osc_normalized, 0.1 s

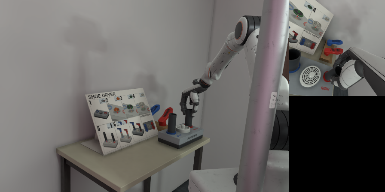R 759 -61 148, 1 -3 -100, 94 34 0, 33, tips 21 37 177, 34 91 178, 8 92 178, -14 61 80, -31 59 72. Camera -451 497 481, 96 -22 -19, -22 -97 6

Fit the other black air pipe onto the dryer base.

[-0.001, -0.001, -0.002, 0.000, 0.000, 0.000, 0.50, 0.000, -0.015, 0.003, 0.000, 0.013, 0.004, 0.000, 0.013, 0.003, 0.000, 0.000, 0.000, 0.000, 0.000, 0.000]
